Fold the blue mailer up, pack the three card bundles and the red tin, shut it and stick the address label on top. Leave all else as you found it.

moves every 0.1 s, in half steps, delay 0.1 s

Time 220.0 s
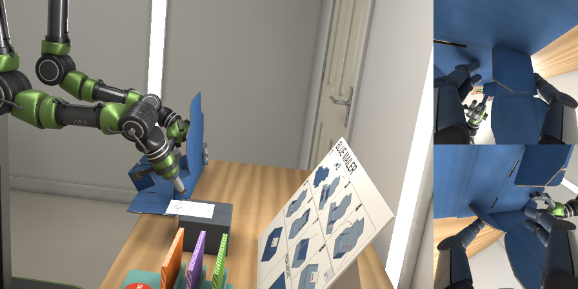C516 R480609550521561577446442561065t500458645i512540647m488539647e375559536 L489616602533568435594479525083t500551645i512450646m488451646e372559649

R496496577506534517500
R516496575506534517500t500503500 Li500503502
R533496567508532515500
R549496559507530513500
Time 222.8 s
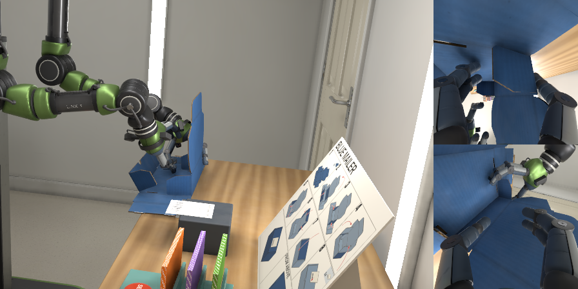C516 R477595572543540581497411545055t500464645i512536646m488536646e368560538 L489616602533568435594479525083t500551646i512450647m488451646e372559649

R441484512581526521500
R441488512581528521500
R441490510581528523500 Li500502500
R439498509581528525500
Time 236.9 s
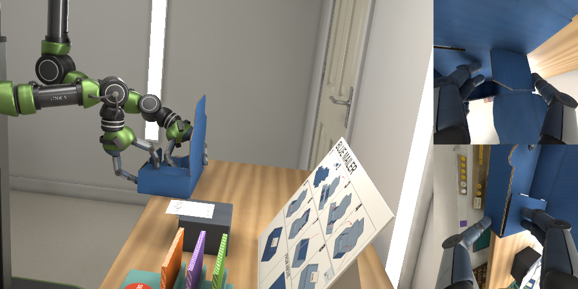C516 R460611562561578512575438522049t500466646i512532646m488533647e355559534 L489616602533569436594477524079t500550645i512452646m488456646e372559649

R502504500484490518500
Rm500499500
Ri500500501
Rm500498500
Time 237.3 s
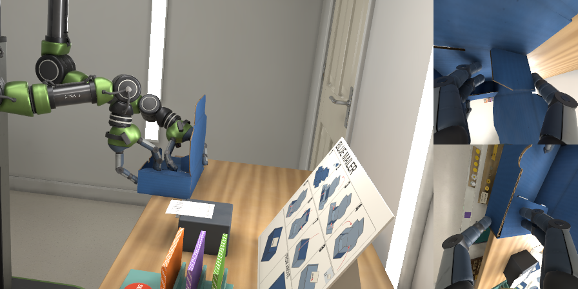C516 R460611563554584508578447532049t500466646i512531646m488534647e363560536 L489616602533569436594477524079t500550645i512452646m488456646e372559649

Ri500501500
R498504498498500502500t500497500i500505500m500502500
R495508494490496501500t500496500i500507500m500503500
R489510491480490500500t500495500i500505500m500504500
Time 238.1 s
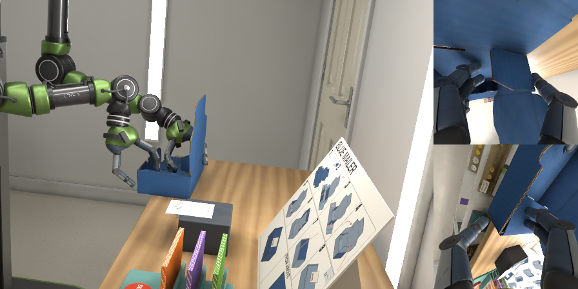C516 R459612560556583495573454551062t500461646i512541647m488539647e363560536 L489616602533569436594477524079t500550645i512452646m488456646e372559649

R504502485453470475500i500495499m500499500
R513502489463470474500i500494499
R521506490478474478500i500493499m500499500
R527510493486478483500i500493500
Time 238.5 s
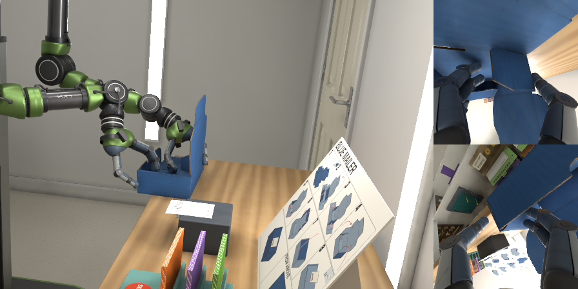C516 R461612558569571486556461573061t500462646i512540646m488538647e360559533 L489616602533569436594477524079t500550645i512452646m488456646e372559649

R532510497495486492500i500494500
R532510499498496500500i500494500
R524508497
hold
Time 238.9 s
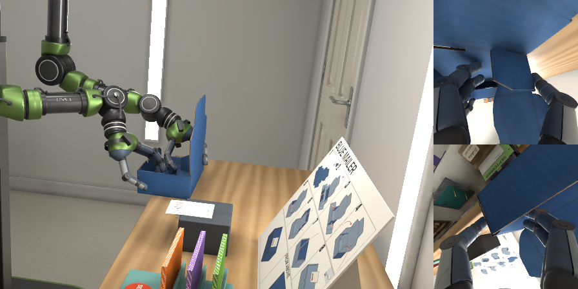C516 R466613558573567489548461578059t500462646i512537646m488538647e360559533 L489616602533569436594477524079t500550645i512452646m488456646e372559649

Ri500496501
Ri500497501
hold
hold
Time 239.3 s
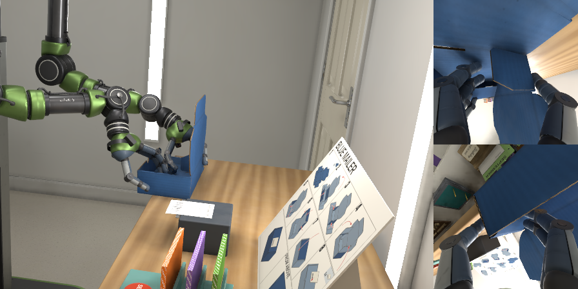C516 R467613558572568488549461578058t500462646i512536647m488538647e361559534 L489616602533569436594477524079t500550645i512452646m488456646e372559649

R506506499494478515500t500505500i500499500m500495500
R514510498485456528500
R518512498478436539500t500505500i500499500m500495500
R518512496472432541500t500505500i500499500m500495500
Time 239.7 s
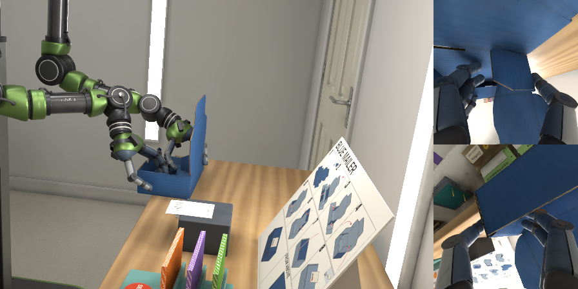C516 R468614558567574495540469586053t500465646i512537647m488534647e362560535 L489616602533569436594477524079t500550645i512452646m488456646e372559649

R515510494472446541500t500505500i500499500m500495500
R513508493472464541500t500505500i500499500m500495500
R511506493470480541500t500505500i500499500m500495500
R511504493470486541500t500505500m500500499
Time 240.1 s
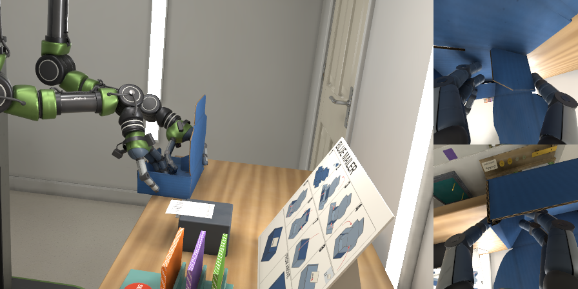C516 R470616558549587501517490598046t500471646i512537647m488530647e367560538 L489616602533569436594477524079t500550645i512452646m488456646e372559649

R509502493474492539500t500505500m500501500
R507500493479496532500t500505500m500501500
R505500491483500528500t500505500
R505500491486502524500t500505500
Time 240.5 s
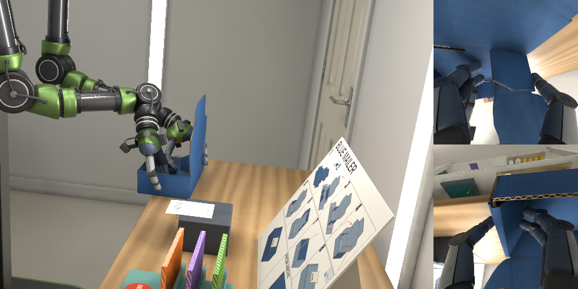C516 R471617557529595489513507599040t500477646i512537647m488531646e378559543 L489616602533569436594477524079t500550645i512452646m488456646e372559649

Rt500505500m500499500
R502500496495502509500t500505500m500499500
R500500498t500505500m500499500
Rt500505500m500499500
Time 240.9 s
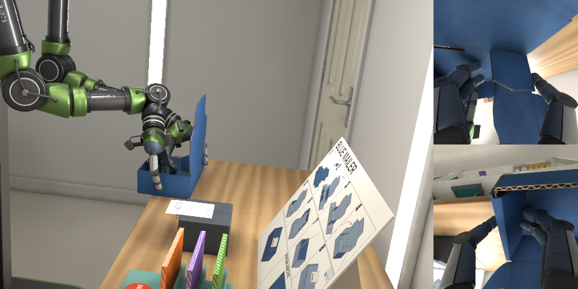C516 R472617556521597485513513598035t500483646i512537647m488532647e384558546 L489616602533569436594477524079t500550645i512452646m488456646e372559649

Rt500505500m500499500
Rt500505500m500499500
Rt500505500m500499500
Rt500505500m500499500
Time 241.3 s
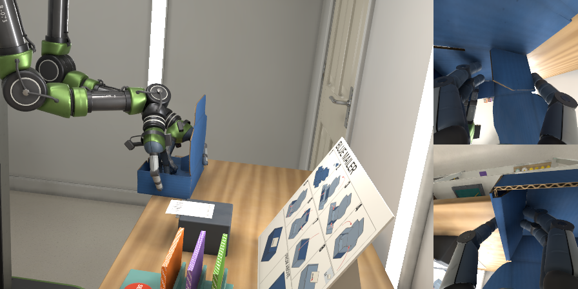C516 R472617556520597484513513598029t500488646i512537647m488532647e385558546 L489616602533569436594477524079t500550645i512452646m488456646e372559649

Rt500504498i500496500m500496500
Rt500512493i500489498m500489498
Rt500519489i500482497m500482496
Rt500521488i500482496m500481495
Rt500521489m500482495
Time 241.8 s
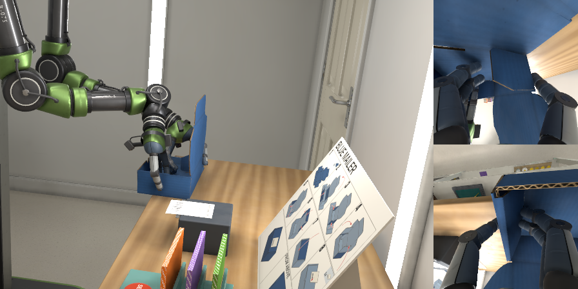C516 R472617555520597484513513598021t500492644i512531646m488529646e385558546 L489616602533569436594477524079t500550645i512452646m488456646e372559649

hold
R500496502504498500500m500485496
R500496500514496498500
R500494498524494495500
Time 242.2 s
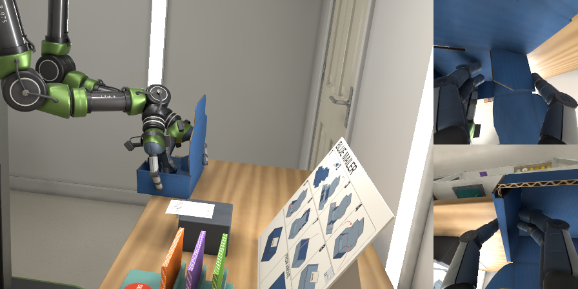C516 R472617555520597484513513598015t500494644i512527645m488525645e384558546 L489616602533569436594477524079t500550645i512452646m488456646e372559649

R500494498530492495500i500491498
R500492498534492496500m500488496
R500492500536492496500t500518491i500490498m500486496
R502492500532492497500m500486495
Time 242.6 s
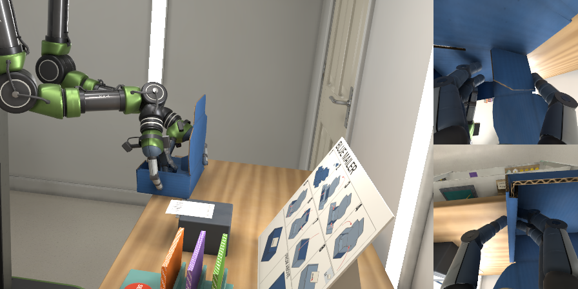C516 R471617554522598499509499600009t500497642i512525645m488523645e380559542 L489616602533569436594477524079t500550645i512453646m488456646e372559649

R502492502
Rt500517491i500492498m500487496
hold
R503496506496502498500t500517491i500492498m500487496
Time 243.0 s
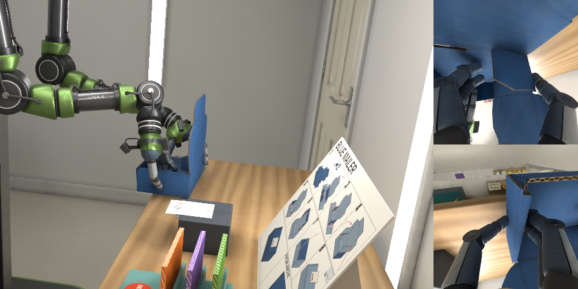C516 R471617554522597513506486599004t500499642i512521645m488520645e377559541 L489616602533569436594478524079t500551645i512453646m488456646e372559649

R503498508484504500500
R503498510472506501500
R504498514464508502500m500486495
R502498514464508502500i500492497
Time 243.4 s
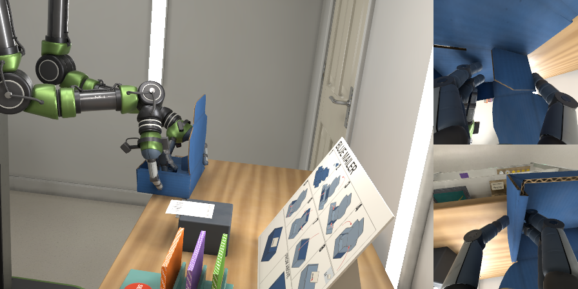C516 R471617554522597505508493599004t500499643i512521645m488520645e379559542 L489616602533569436594477524079t500551645i512453646m488456646e372559649

R502498514470506501500
R501498512480504502500
R501498510488502501500
Ri500494499m500489496
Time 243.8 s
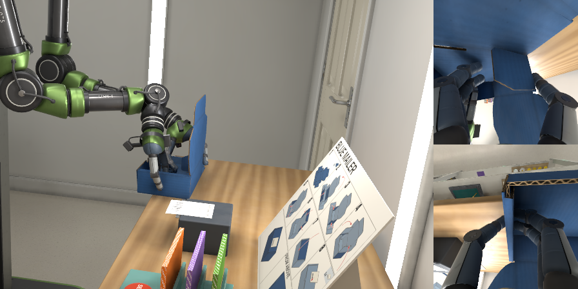C516 R472617554521597486512511599004t500498644i512520644m488518645e383558545 L489616602533569436594477524079t500551645i512453646m488456646e372559649

hold
hold
Rt500520488 L498492496502502496500
L498478498500502498500t500492500i500503501m500503500
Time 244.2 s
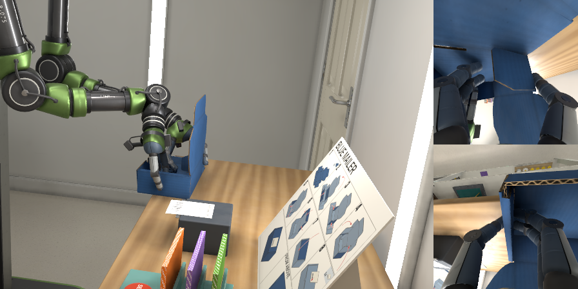C516 R472617555520597484512514598004t500498644i512520645m488518645e384558546 L489617602533569436594477524079t500551645i512453646m488456646e372559649

L497474494492502505500t500483499i500509500m500510499
L497482492488504515500t500474497i500517499m500517498
R500500504 L499492490479506528500t500475496i500517498m500517498
L501498492474506537500t500502501i500499500m500496501
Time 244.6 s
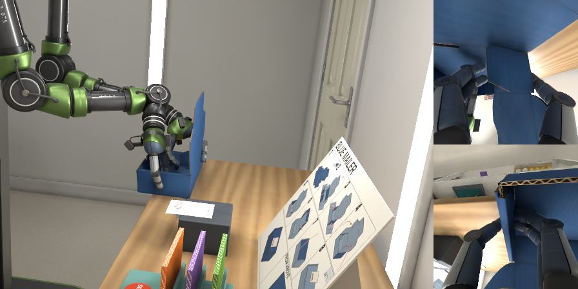C516 R472617555520597484512514598004t500498644i512520645m488519645e384558546 L489613602531568433595481524059t500539645i512461646m488464646e372560649

L502498500479504532500t500510502
L502498504t500515503
L501498506497502508500t500509501
Lt500506500
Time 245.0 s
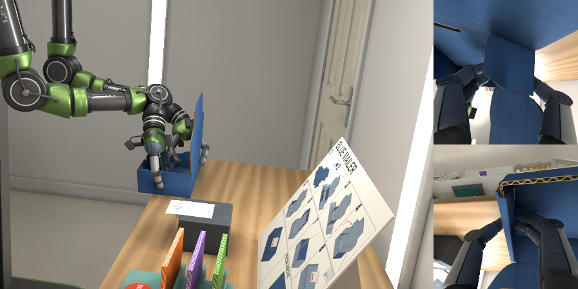C516 R472617555520597484512513598004t500499644i512520645m488520645e384558546 L489613601517563425597500523062t500541646i512462646m488462647e378560648

Lt500503500
Lt500501500
L500498502500500502500t500499500
L501494508501500506500t500497500
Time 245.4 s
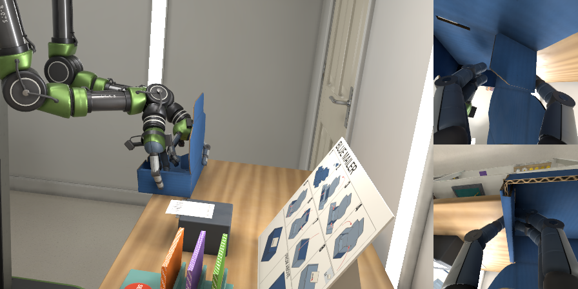C516 R472617556520597484512513598004t500499644i512521645m488520645e384558546 L489613601516563424598502522068t500546646i512460646m488460647e379560647

R498498500 L505488524503500508500t500496500
L509476547511500507500t500496500
L511470565515502506500t500497500
L507468566515500506500
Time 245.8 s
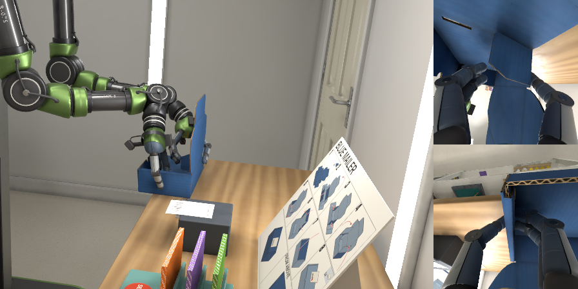C516 R472617556520597484512513598004t500500644i512521645m488520645e384558546 L490612605514565425597505522065t500543646i512460646m488460647e380560647

L499470550507498509500
L489472525494494515500
L476474505480490522500
L464468482463484532500
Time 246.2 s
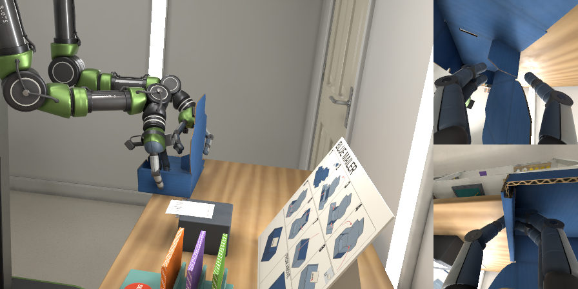C516 R472617556520597484512513598004t500500644i512521645m488520645e384558546 L491607614511569428597509523064t500541646i512460646m488460647e381560648

L458462464452480543500
Rt500517489i500492497m500486495 L462458446445480552500
L472460431442482559500
L487466415443484565500
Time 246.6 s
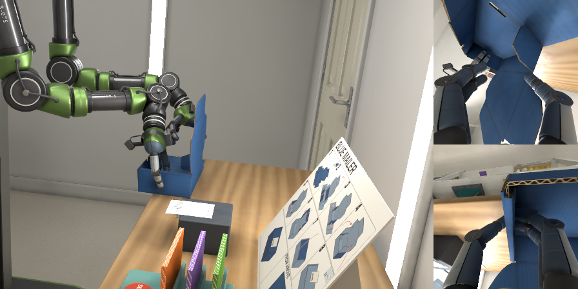C516 R472616556520597484512513598004t500500644i512521645m488520645e384558546 L485601609506552415589536528064t500541646i512460646m488460647e380560647

R500500498 L500472405445486568500
L509480398447488570500
L511486398449490572500
L511490396452490574500
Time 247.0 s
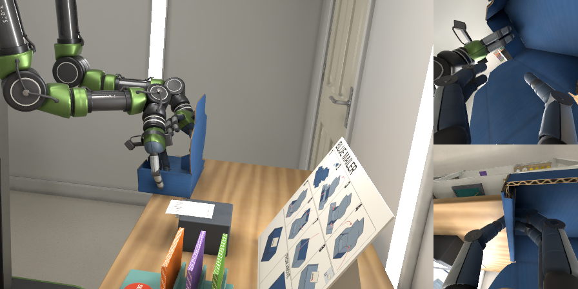C516 R472617556520597484512513598004t500500644i512521644m488520645e384558546 L484595593500522403566573517064t500541646i512460646m488460647e386559647

L509488398456490575500
L501486401461492571500
L494484410466494560500
L490488423475496545500
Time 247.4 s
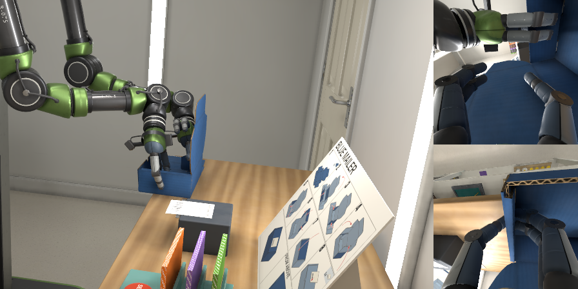C516 R472617555520597484512513598004t500500644i512521644m488520645e384558546 L485593576502496400529596496064t500541646i512460646m488460647e396558645

L487496433485498530500
L489506439492498517500
L490512447
L492512467
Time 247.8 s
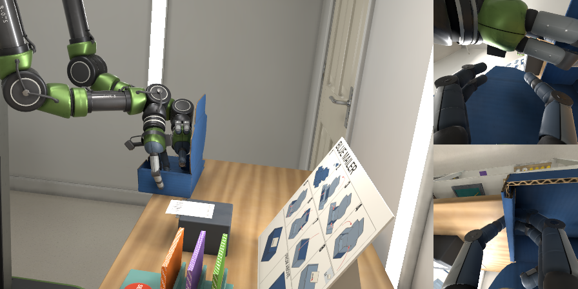C516 R472617555520597484512513598004t500500644i512521644m488520645e384558546 L484592564506485401508599485064t500541646i512460646m488460647e399557642

hold
hold
L498500498
hold
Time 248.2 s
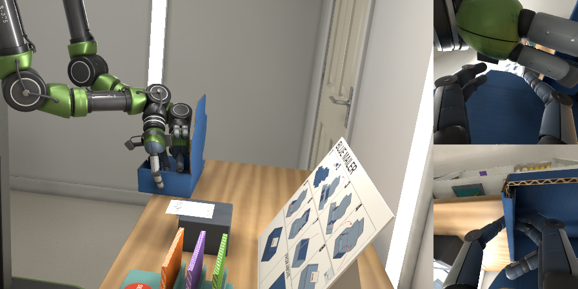C516 R472617555520597484512513598004t500500644i512521644m488520645e384558546 L483593560506484401507599485064t500541646i512460646m488460647e400557641

hold
R498498500t500514492i500495499m500488497 L498502500504500502500
Rt500512494i500496500m500490498 L500508502506500503500
Rt500510494i500497500m500491498 L500516502508498503500
R498498500i500498500 L500526500506498503500
Rt500510495m500491498 L498530498
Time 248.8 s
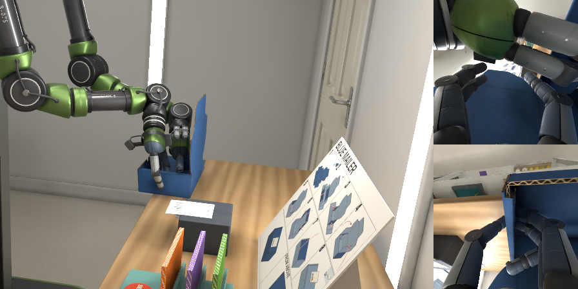C516 R472617555520597484512513598005t500500644i512522645m488521645e384558546 L484595560507487401505599487064t500541646i512460646m488460647e400557641

Rt500509495m500492498 L498532498
Rt500510495i500497500m500491498 L498528498
Lt500508500
Lt500513500
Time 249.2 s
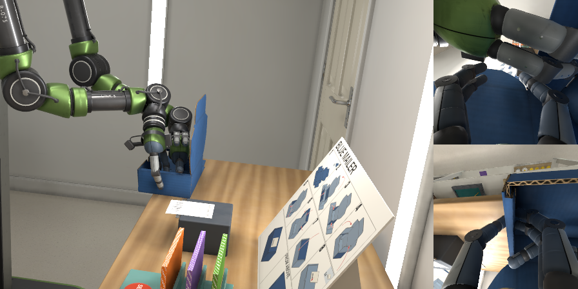C516 R472617556520597484512514598005t500499644i512522645m488521645e384558546 L484599560507488401505599488053t500531645i512460646m488460647e402557640

Lt500517501
L496508500t500520501
Lt500522501
Lt500525501
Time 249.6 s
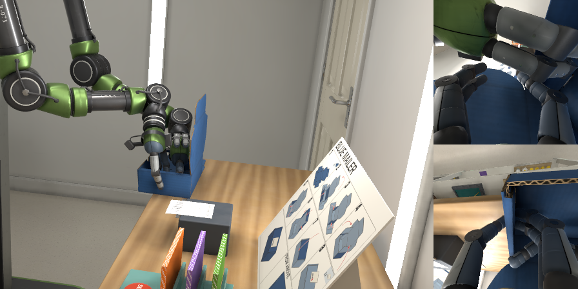C516 R472617556520597484512514598005t500499644i512522645m488521645e384558546 L484599560507488401505599488051t500529644i512460646m488460647e402556640

Lt500526500
Lt500528500
Lt500529500
Lt500531499
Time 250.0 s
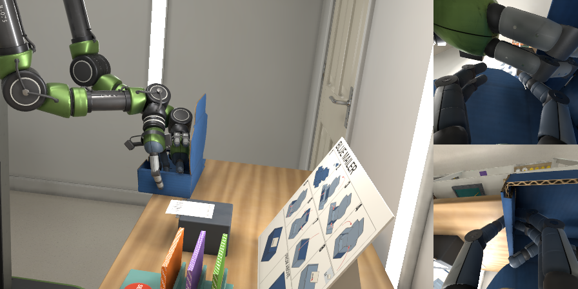C516 R472617556520597484512514598005t500499644i512522645m488521645e384558546 L484599560507488401505599488054t500532644i512460646m488460647e402556640

Lt500532499
Lt500533498
Lt500534498
Lt500535497
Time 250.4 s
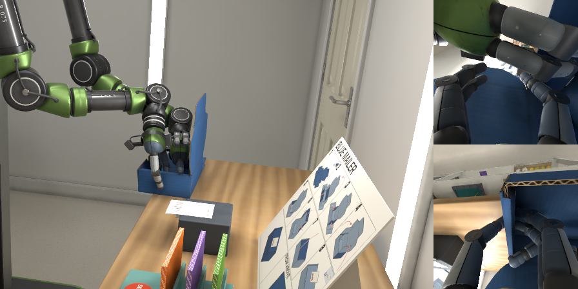C516 R472616555520597484512514598005t500499645i512522645m488520645e385558546 L484599560507488401505599488056t500533645i512460646m488460647e402556640

Lt500537497
Lt500537496
Lt500538496
L496522496
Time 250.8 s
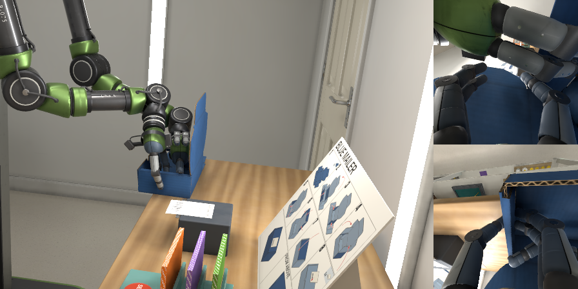C516 R472616555521597484512514598005t500499645i512522645m488520645e385558546 L484598560507487401505599488057t500535645i512460646m488460647e402556640

L496526496t500538495
L496526496
hold
R500498502
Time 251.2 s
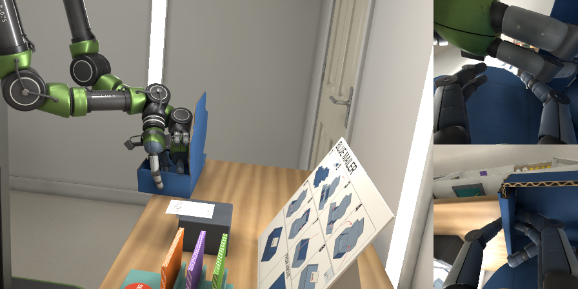C516 R472616555521597484512514598006t500498645i512522645m488520645e385558546 L484598559507487401505599487057t500535645i512460646m488460647e403556640

hold
L494524499504500502500
hold
hold
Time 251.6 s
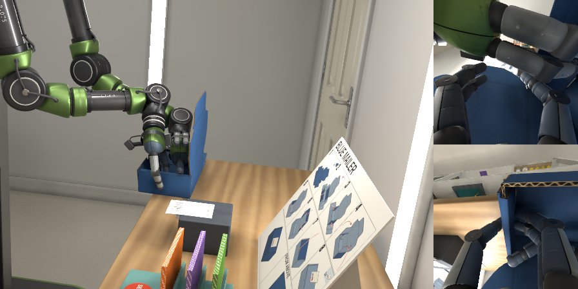C516 R472616555521597484512514598006t500498645i512522645m488520645e385558546 L484598559507487401505599487057t500534645i512460646m488460647e403556640

Rt500510495i500499500m500494498 L494518503
Rt500509496i500501500m500495499 L494512505
Rt500508496m500496499 L495506507
Rt500507497i500502500m500497499 L496504504
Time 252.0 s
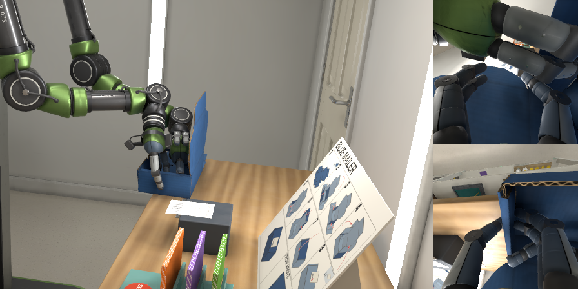C516 R472616555520597484512514598006t500498645i512522646m488520645e385558546 L484598559507487401505599487059t500537645i512460646m488460647e403556640

Rt500506497m500497499
Ri500499500
Rt500505498 L496518500
Ri500499500m500497500 L496522500
L496524500t500531496
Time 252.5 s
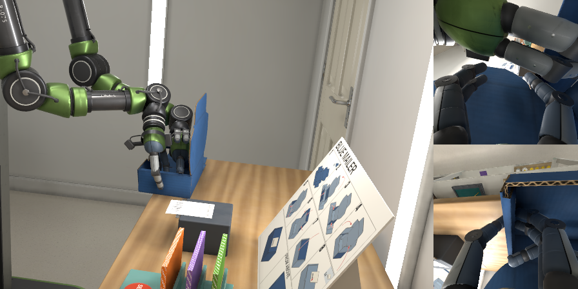C516 R472616556521597484512514598007t500498645i512523646m488521646e385558546 L484596560507487401504599488064t500542645i512460646m488460647e402557641

L494526501
hold
hold
hold
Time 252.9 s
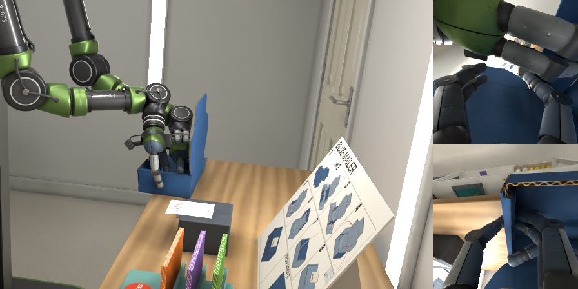C516 R472616556521597484512514598008t500498646i512523646m488521646e385558546 L484597560507487401505599487062t500539645i512460646m488460647e402556640

Rt500507497 L494504505
Ri500498500m500496499 L497486510t500534495
Rt500508496m500495498 L499478524502498502500
Ri500497499m500494498 L499478542501494506500
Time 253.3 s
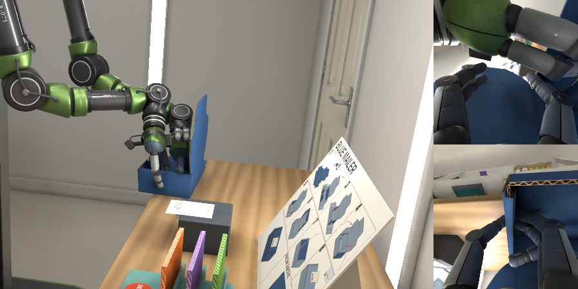C516 R472616556520597484512514598007t500499645i512523646m488521646e385558546 L484595561507487401504599488070t500547646i512460646m488460647e401557641

Rt500506497i500496499m500493498 L495486569496486517500t500521495
Rm500490498 L490494590493480529500t500514497
L480488595485474544500t500486502
L468486596480470558500t500475504
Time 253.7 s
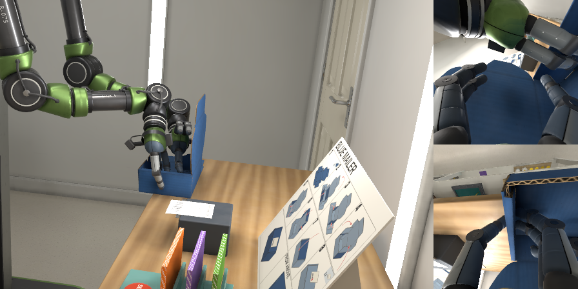C516 R472616556520597484512513598006t500500645i512523646m488522646e384558546 L484593572517486402495599485092t500569642i512460646m488460647e395558644

L453484590475470569500t500475503
L442486581476470571500t500484501
Rm500493498 L434492563477474563500
L431502548482478552500
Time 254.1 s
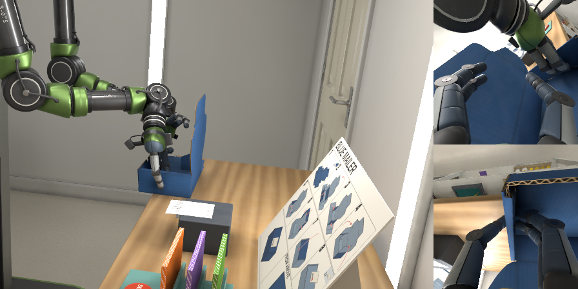C516 R472616556520597484512514598006t500500645i512523646m488522646e384558546 L477590587539485409462587469065t500543645i512460646m488460647e381560647

L427514528490482533500
L421526511500488518500
L419530491512494499500
L423530476520500480500
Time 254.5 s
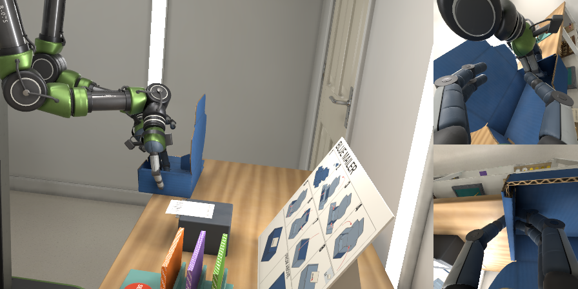C516 R472616556520597484512514598006t500500645i512523646m488522646e384558546 L465593592551490414450577461063t500541645i512460646m488460647e365559648

L431530459530508461500
L440528448539514448500
L452524443540516441500
L462520448536516444500
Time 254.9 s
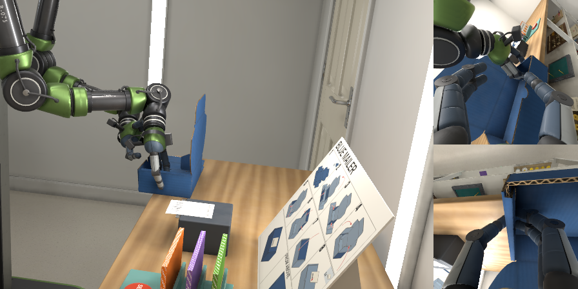C516 R472616556520597484512514598006t500500645i512523646m488522646e385558546 L454598585545495411467592478063t500541645i512460646m488460647e355557651

L477516456527514455500
L490512465521510468500
L509512469
L521512472505502491500
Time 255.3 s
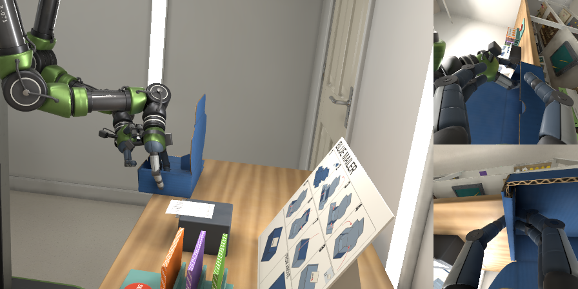C516 R472616556520597484512514598006t500500645i512523646m488522646e385558546 L451601578538498407490599494063t500541645i512460646m488460647e354556655

L524510477
L523506485
L519504492
Rt500505498 L518502496
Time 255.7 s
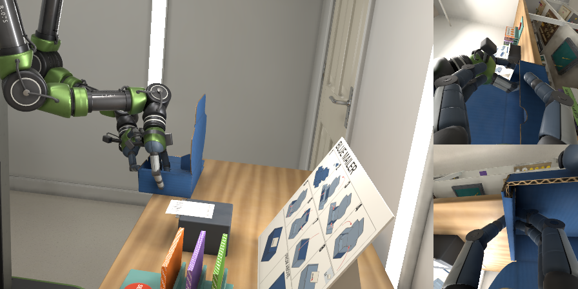C516 R472616556520597484512514598006t500500645i512523646m488522646e385558546 L455603574537499407493600496063t500541645i512460646m488460647e358557655

hold
L508498499
hold
hold
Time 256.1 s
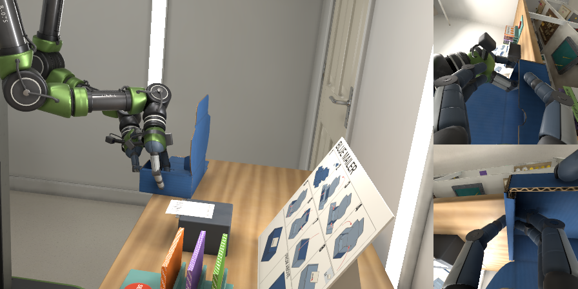C516 R472616556521597484512514598006t500499645i512523646m488521646e385558546 L457603574537499407492600496063t500541645i512460646m488460647e360558654

hold
Rt500511494i500492498m500490497
Rt500518489i500486495m500484494
Rt500520487i500484494m500483493
Rm500483494 L498498500t500500501
Ri500485495 L487494507
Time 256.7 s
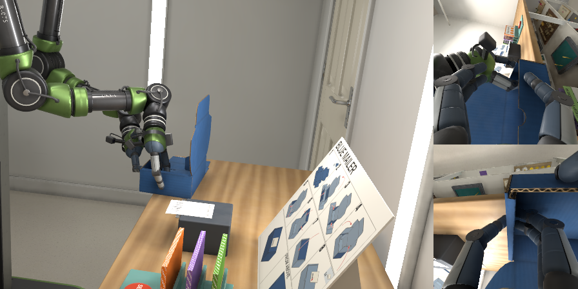C516 R472616556521597484512514598004t500500645i512522645m488520646e385558546 L457603574537499407492600496063t500541645i512460646m488460647e361558654

L476488519502500498500
Rm500483494 L473484533506500495500
L481480550513498493500
L494474571523498485500t500500499
